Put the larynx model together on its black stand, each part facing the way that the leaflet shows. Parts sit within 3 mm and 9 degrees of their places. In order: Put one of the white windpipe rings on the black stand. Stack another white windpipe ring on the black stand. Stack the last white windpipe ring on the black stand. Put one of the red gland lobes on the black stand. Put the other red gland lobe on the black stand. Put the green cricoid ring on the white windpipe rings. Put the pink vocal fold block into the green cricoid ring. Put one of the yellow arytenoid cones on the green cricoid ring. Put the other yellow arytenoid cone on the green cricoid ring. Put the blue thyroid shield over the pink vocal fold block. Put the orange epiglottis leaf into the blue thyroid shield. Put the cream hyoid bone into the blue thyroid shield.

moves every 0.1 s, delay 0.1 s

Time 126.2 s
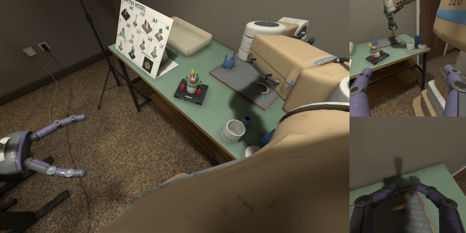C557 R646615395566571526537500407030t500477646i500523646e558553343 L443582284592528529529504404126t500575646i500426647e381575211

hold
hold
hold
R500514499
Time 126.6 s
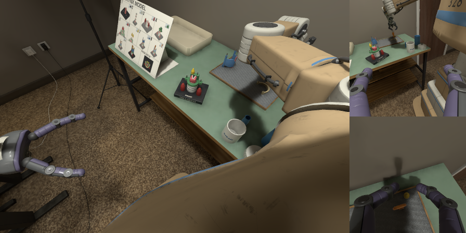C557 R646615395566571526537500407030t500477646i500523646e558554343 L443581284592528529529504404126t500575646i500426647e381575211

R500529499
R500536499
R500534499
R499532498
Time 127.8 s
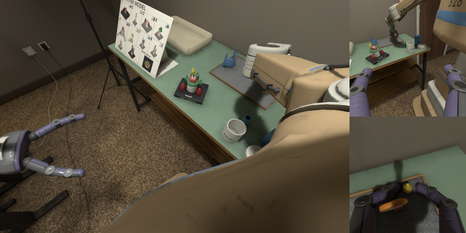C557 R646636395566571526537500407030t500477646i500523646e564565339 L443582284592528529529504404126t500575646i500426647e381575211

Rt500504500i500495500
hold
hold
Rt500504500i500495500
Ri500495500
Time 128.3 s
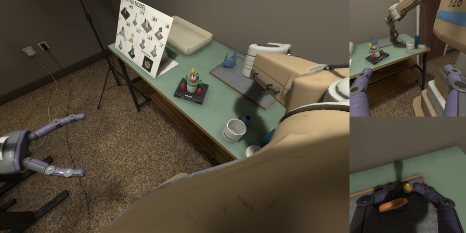C557 R646636395566571526537500407022t500480645i500519646e564565339 L443582284592528529529504404126t500575646i500426647e381575211

Rt500504500i500495500
Rt500504500i500495500
Rt500499501i500499500
Rt500503499i500492497
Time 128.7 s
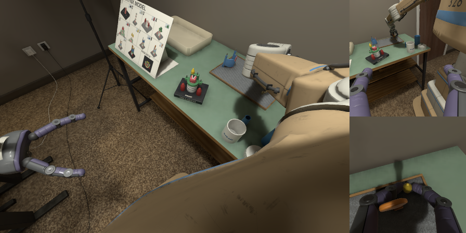C557 R646636395566571526537500407014t500484646i500515647e564565339 L443582284592528529529504404126t500575646i500426647e381575211

Rt500508496i500485493
R500496499t500513494i500481491
R500484499i500483492
R500471499t500513495i500483492
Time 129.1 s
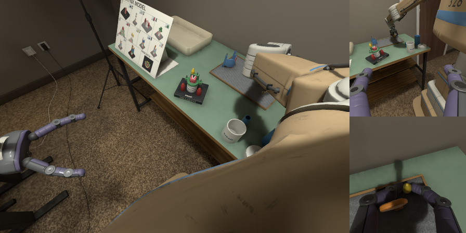C557 R646635395566571526537500407011t500485645i500512646e564565339 L443582284592528529529504404126t500575646i500426647e381575211

R499462498t500512495
R499459498
R496457498499499501500
R491459497499497501500
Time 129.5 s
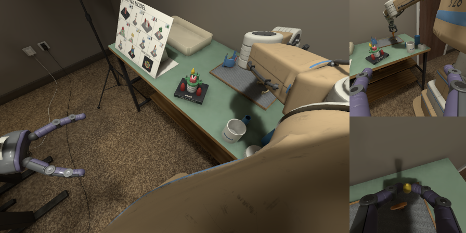C557 R646620395565571527538500407011t500485645i500512646e559559341 L443582284592528529529504404126t500575646i500426647e381575211

R478465496498490503500
R464474494496483506500
R452483493494478508500
R448492493494476508500
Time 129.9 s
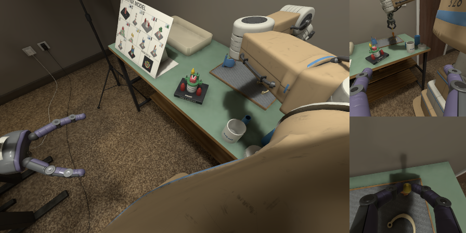C557 R635608394556576534553499415011t500485645i500512646e550551343 L443582284592528529529504404126t500575646i500426647e381575211

R445496493494475508500e476488497
R445496492494474507500e476488496
R445496493495475505500e478490495
R446497493496475503500e479489494
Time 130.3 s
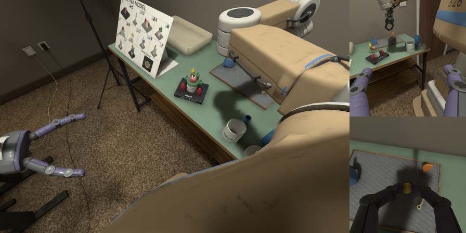C557 R612606392535583544579499439011t500485645i500512646e540547341 L443582284592528529529504404126t500575646i500426647e381575211

R445498493496474502500e476481493
R446497493497474502500e478471494
R444497492499474502500e479468492
R446498492500475501500e481471491
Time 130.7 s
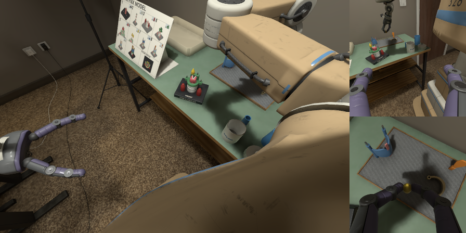C557 R589605389515585550596500471011t500485645i500512646e530539338 L443582284592528529529504404126t500575646i500426647e381574211

R446497493501474500500e483474490
R445498493502474500500e486475490
R447496493504475501500e489476490
R447496493506475502500e494477492
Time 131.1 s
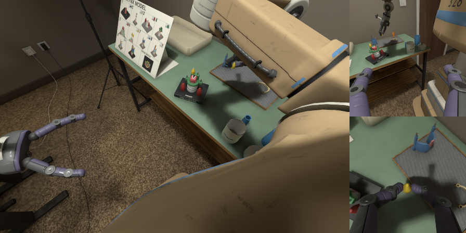C557 R566605387496584554600500507011t500485645i500512646e523528334 L443582284592527529529504404126t500575646i500426647e381575211

R447497493507474503500e500478495
R446498494508474504500e506479498
R448497494509475505500e509483501
R451498494509476505500e513487504
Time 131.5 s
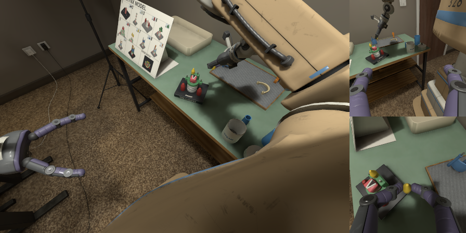C557 R543604385473577558591501542011t500485645i500512646e522518331 L444581284592527529529504404126t500575646i500426647e382575211

R464505495507482504500e511497506
R479511497504489502500e508508507
R492509498502495501500
hold
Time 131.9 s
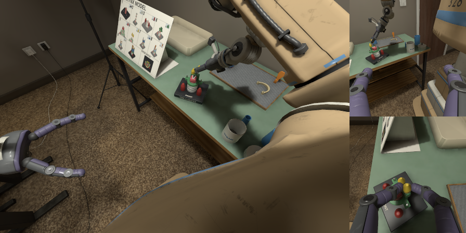C557 R529606383457571556580500561011t500485645i500512646e526516333 L443582284592527529529504404126t500575646i500426647e381575211

hold
R501498499
R501499500
R501501500
R502503499
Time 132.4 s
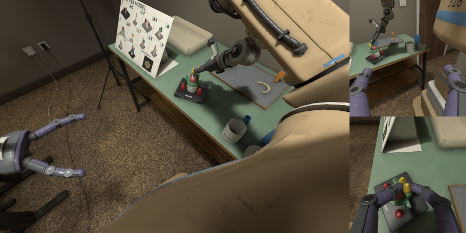C557 R529607383457571556579500561011t500485645i500512646e526517334 L443582284592527529529504404126t500575646i500426647e381575211

R502504499
R502505499
R502505499
R501505499
